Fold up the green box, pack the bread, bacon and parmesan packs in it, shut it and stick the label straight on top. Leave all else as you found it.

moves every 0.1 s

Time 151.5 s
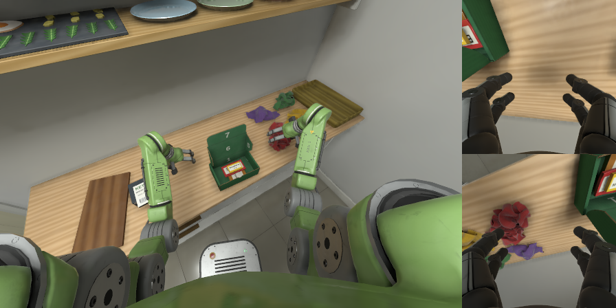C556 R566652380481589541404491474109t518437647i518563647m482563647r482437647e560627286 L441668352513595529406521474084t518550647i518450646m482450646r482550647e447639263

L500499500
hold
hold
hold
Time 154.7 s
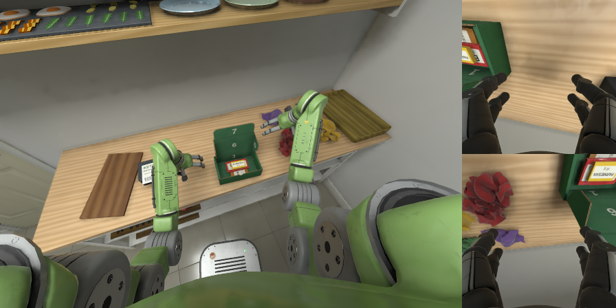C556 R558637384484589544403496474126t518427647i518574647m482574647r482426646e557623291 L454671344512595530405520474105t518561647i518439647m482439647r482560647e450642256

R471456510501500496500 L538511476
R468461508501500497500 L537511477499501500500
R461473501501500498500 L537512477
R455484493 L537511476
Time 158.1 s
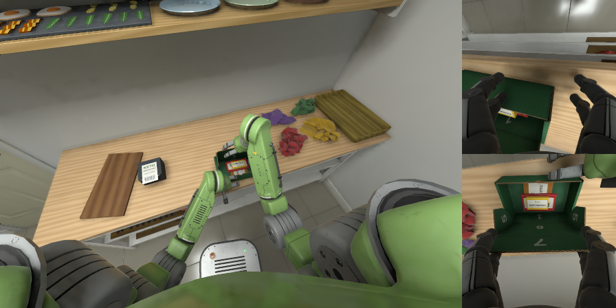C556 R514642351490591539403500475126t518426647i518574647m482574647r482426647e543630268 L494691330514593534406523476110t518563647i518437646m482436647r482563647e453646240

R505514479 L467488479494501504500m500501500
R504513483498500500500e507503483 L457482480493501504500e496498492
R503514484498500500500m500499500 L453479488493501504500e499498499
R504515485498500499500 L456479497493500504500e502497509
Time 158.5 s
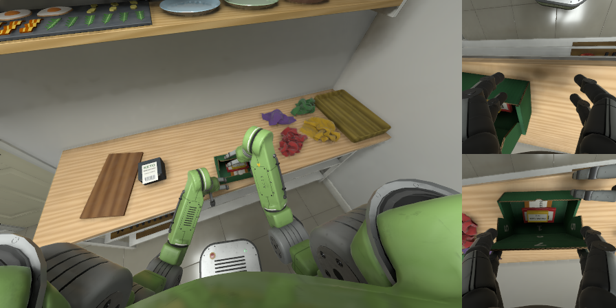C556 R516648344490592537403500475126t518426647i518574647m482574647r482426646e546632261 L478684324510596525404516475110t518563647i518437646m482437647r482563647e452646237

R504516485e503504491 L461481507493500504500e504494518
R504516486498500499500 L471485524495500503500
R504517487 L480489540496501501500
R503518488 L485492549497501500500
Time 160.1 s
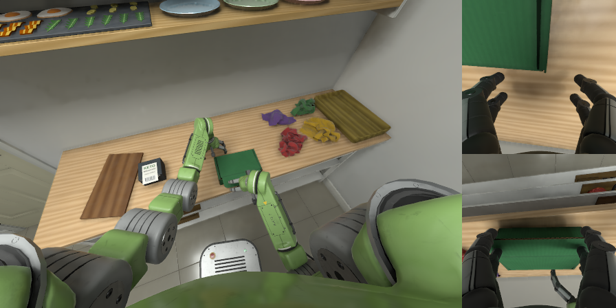C556 R520680329489590541403500475126t518426647i518574647m482574647r482426646e557641233 L478687378509599514404512475110t518563647i518437646m482437647r482563647e460626293

R501520497516500504500m500501500
R500519497517500504500m500500501
R500518497516500504500
R500517498515500503500m500499500
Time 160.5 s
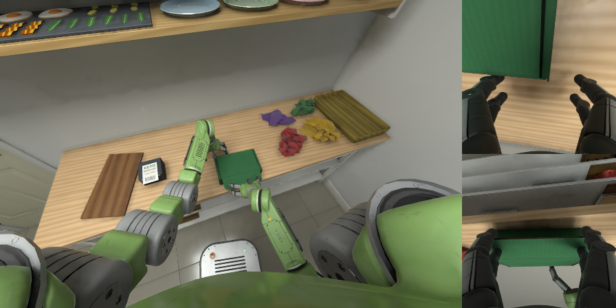C556 R520686329485580558403500475126t518426647i518574647m482574647r482426646e564639222 L479688378509598515404513475110t518563647i518437646m482437647r482563647e461627293

R500515500514500503500r500500501
R498512506515500503500
R497508510516500504500
R498502510517500504500
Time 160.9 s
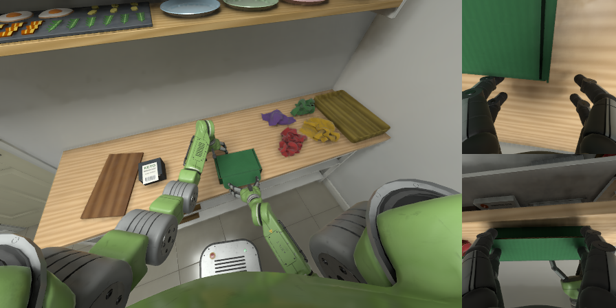C556 R519690332480562576403500475126t518426647i518574647m482575646r482425647e568638218 L479688378509598515404513475110t518563647i518437646m482437647r482563647e461627293

R498494507516500504500
R497486506511499503500r500502500
R497479506m500497501
R497473508m500498501
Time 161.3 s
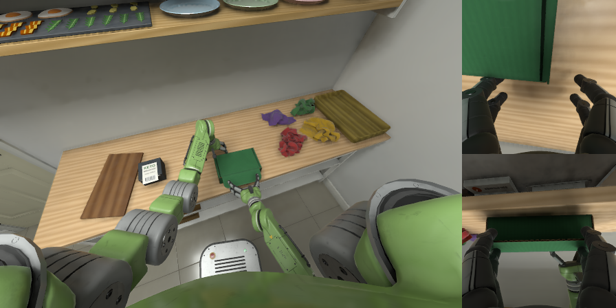C556 R518686334477549584403500474126t519426647i518574646m482575646r482424646e569637215 L479688378509598515404513474110t518563647i518438647m482437647r482563647e461626293

R496471510r500503501 Li500499500
R496473514500501500500m500498501r500503501
R495478518498501499500m500498501r500503501
R495487521491501497500
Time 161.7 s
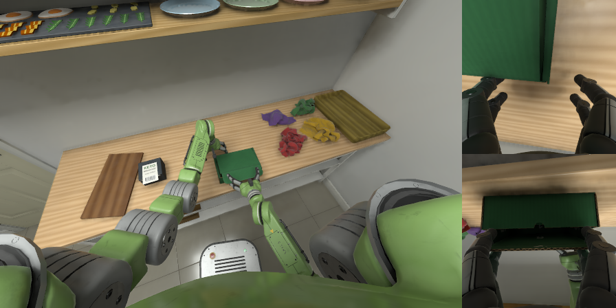C556 R517676338478550584403500475126t519426647i518575646m482574646r482426646e567638218 L479688379509598515404513474110t518563647i518438647m482437647r482563647e461626293

R495492519486500496500r500503501
R496496512489500497500 Li500498500
Ri500498501m500498501
R499501502r500502501
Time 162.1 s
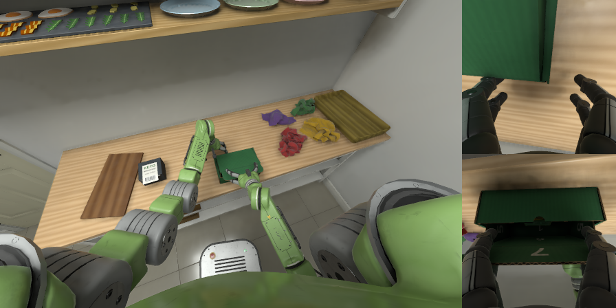C556 R516674343480561577403500475126t518426647i518575646m482574647r482426646e562641225 L479688378509598515404513474110t518563647i518437647m482437647r482563647e461626293

hold
R499500500499500500500
R502496495
R504492488498500500500 Li500498499
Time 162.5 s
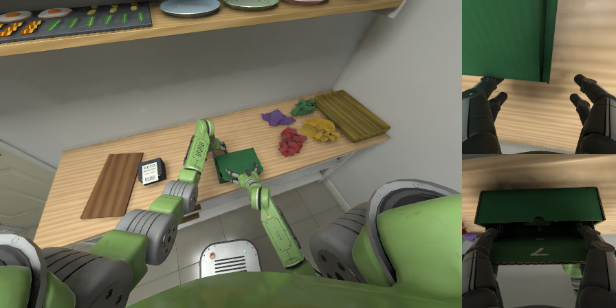C556 R516673342480561577403500474126t518426647i518573647m482573647r482426647e562640224 L479688378509598515404513474110t518563647i518437647m482437647r482563647e461626292

R506489483497500499500
R506488481495499498500 Li500501500
R506488482491500498500m500499500r500501501
R504489484489500497500i500501500m500499500
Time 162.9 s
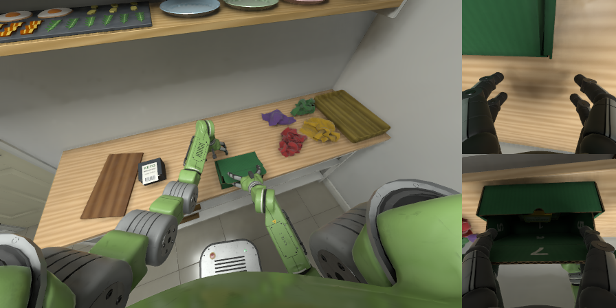C556 R519669335481567572404500474126t518426647i518573647m482573647r482427647e564638221 L479688378509598515404513475111t518563647i518436647m482437647r482563647e461627292

R502493489492500498500i500501499m500501500
Rm500501500r500501500
Ri500501499
hold
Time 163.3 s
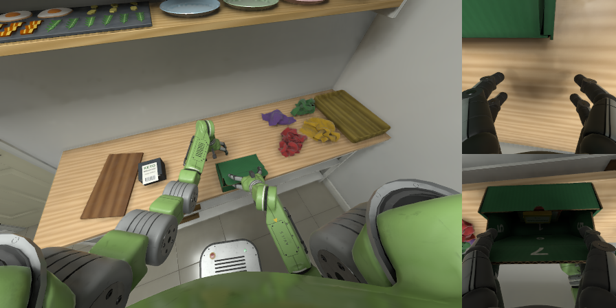C556 R520668333482572568404501473126t518426647i518573647m482573647r482427647e563638221 L479688378509598515404513475110t518563647i518437647m482437647r482563647e461627292

R499499500r500500499
R497499507i500502500
R495500514i500502499m500501499r500499500
R494500519
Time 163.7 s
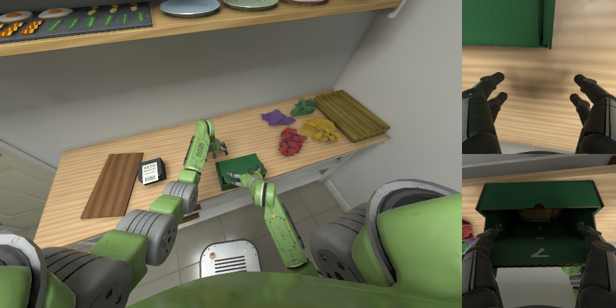C556 R518668337482571568404500474126t518426647i518575646m482574647r482426646e561639225 L479688378509598515404513475110t518563647i518437647m482437647r482563647e461627293

R494500520
R495499520501500500500
R495498518503500501500
R496494515509500502500i500500501
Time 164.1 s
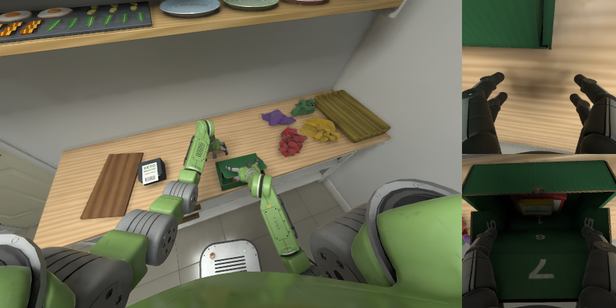C556 R516667345481569570404500474126t518426647i518575646m482575646r482426647e558641231 L479688378509598515404513475110t518563647i518437647m482437647r482563647e461627292

R496490512514500504500m500499501
R497488510517500505500i500499501
R497489508516500504500
R498493504510500503500
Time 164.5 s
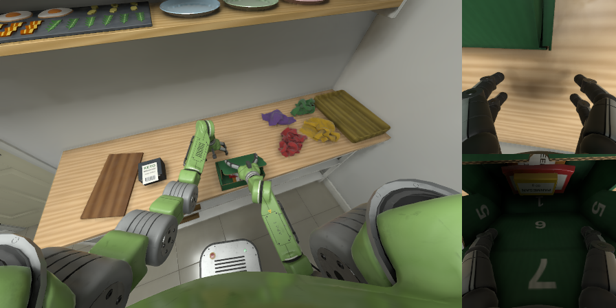C556 R515662350478552583404501474126t518426647i518575647m482574647r482426647e559641228 L479688378509598515404513475110t518563647i518437647m482437647r482563647e461627292

hold
hold
hold
R503494489499500499500 L501500491
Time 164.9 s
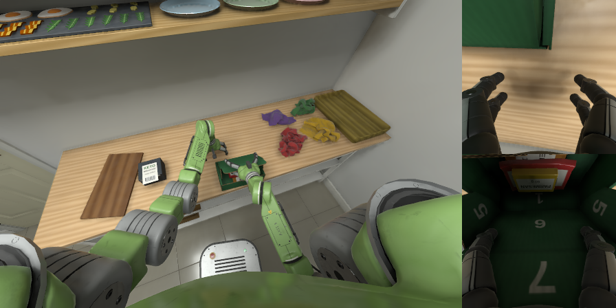C556 R515662349477551583404500474126t518426647i518574647m482574647r482426647e560641227 L479688378509598515404513475110t518563647i518437647m482437647r482563647e461627292

R506489479498500499500 L503500483500499500500
R508487473496500499500 L504499479
R508489472494500499500 L504499481
R507491472493501498500 L503500486
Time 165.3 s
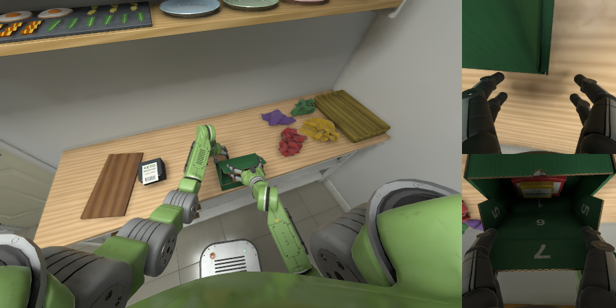C556 R519657339478556580404500474126t518426647i518574647m482574647r482426647e563638221 L480688371509598515404513474110t518563647i518437647m482437647r482563647e461631286

R506493474491500497500 L502500490
R506497477490500497500
R505502479488500497500 L500500498
R504509482486500496500
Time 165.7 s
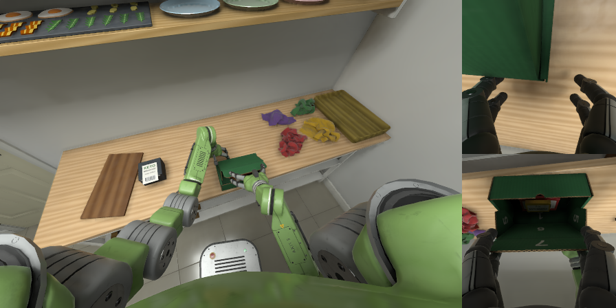C556 R521657329481569570403500474126t518426647i518574647m482574647r482426647e565635218 L481688369509598515404513474110t518563647i518437647m482437647r482563647e461633284

R503514485485500495500
R503517484488502493500
R503518483491503491500
R503520483493504491500
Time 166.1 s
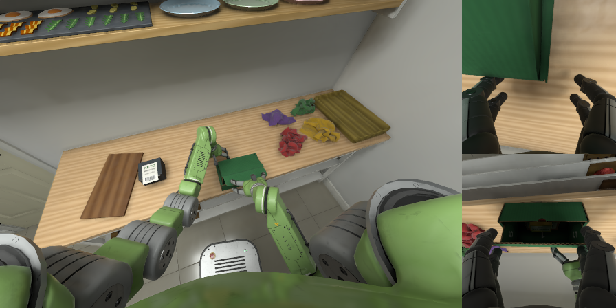C556 R523665323491580559403506476126t518426647i518574647m482574647r482426647e566636222 L481688369509598515404513474110t518563647i518437647m482437647r482563647e461633284

R502521486495503493500
R502524489498501495500
R501524492
R500516495m500500499
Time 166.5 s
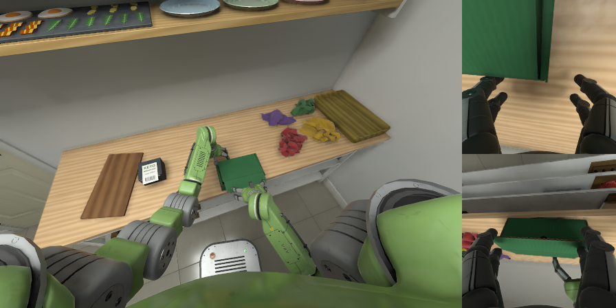C556 R524674319497583556403511478126t518426647i518574647m482574647r482426647e570635222 L481688369509598515404513474110t518563647i518437647m482437647r482563647e461633284

R500506497501500500500
hold
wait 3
Rm500500501
L500499498
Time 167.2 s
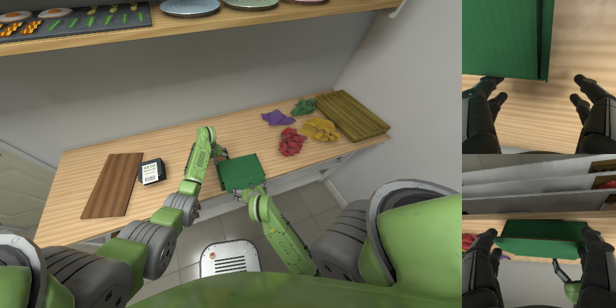C556 R524675319496582557403511478126t518426647i518574647m482574646r482426647e571635221 L481688369509598515404513474110t518563647i518437647m482437647r482563647e461633284

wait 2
Rm500499500
hold
R500506500503500501500
R500516500508499502500
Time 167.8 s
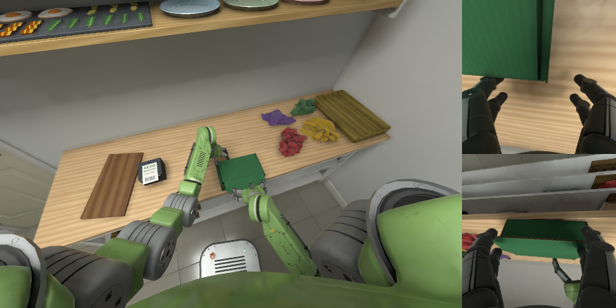C556 R524676319496581558403511478126t518426647i518574647m482574646r482426647e572635221 L481688369509598515404513474110t518563647i518437647m482437647r482563647e461633284

R500520500512498503500
R499514502513497504500
R498505505512497504500
R498497508512497504500 L499500499
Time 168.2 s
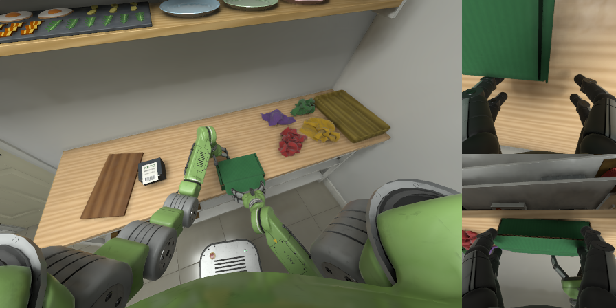C556 R523682320490572569403510477126t518426647i518574647m482574646r482426647e577633216 L481688369509598515404513474110t518563647i518437647m482437647r482563647e461633284

R497492510513498504500
R496488513513498504500
R494486517512498504500
R493484520509499504500t499505502 Li500498499
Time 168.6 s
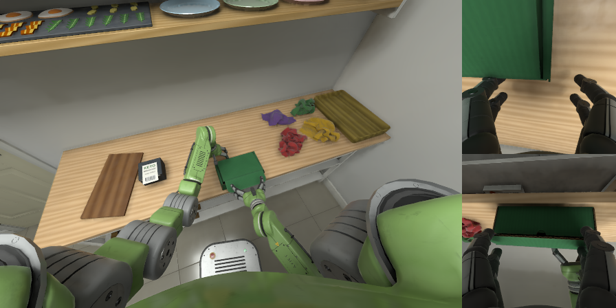C556 R522677326484557581403508475126t519422645i518574647m482575646r482426647e577632213 L480688370509598516405513473107t518563647i518440648m482437647r482563647e461633284

R492485522506500503500 Li500496498
R492488524t498506503 Li500493498
R492493525499501497500t498507503m500497502 Li500491498
R494497525495502492500i500495502m500493504 Li500490497
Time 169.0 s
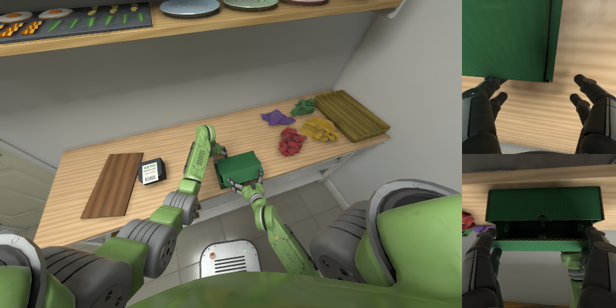C556 R520671332480552583404504474126t520427647i518581644m482582643r482426647e571634214 L479687371508598516405512471104t518563647i518443648m482437647r482563647e460632286

R496502522494503490500i500491503m500489505 Li500489497
R497506518i500489505m500487506 Li500488497
Rt496501500i500488504m500483507 Li500487496
Rt496500500i500489504m500478510r500503501 Li500487496
